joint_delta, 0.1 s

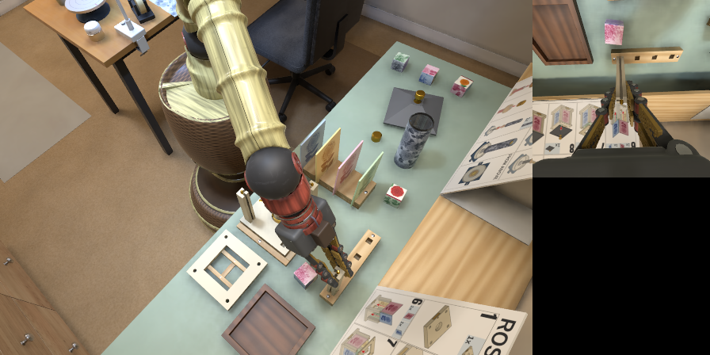R joints 36 15 28 74 23 40 -45, 673 -384 157, 48 -4 -88, 9 100 0, 19. Torso joints 73. Camera 723 -582 848, -35 38 -86, 82 57 -9

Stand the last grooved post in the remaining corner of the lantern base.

R496486489506474506555490
